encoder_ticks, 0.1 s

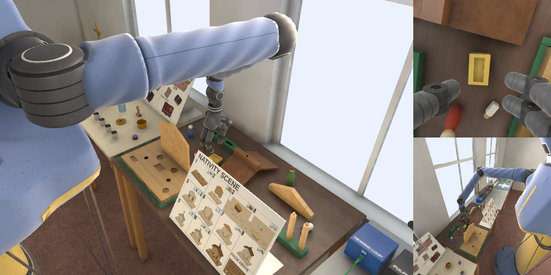R joints 90 21 -126 90 -54 0 -17, 768 -97 115, -1 0 -100, -100 7 1, 52, tips 0 -38 177, 15 36 178, -15 36 178. Torso joints 922. Base. Camera -199 -813 1048, 63 50 -60, 61 -79 -1
3071,2284,619,3070,1428,2050,1856,52,0,-38,177,15,36,178,-15,36,178,922,0,0,2048

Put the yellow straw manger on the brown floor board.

3030,2295,654,3049,1413,2017,1829,52,0,-37,176,15,37,178,-15,37,178,921,0,0,2048
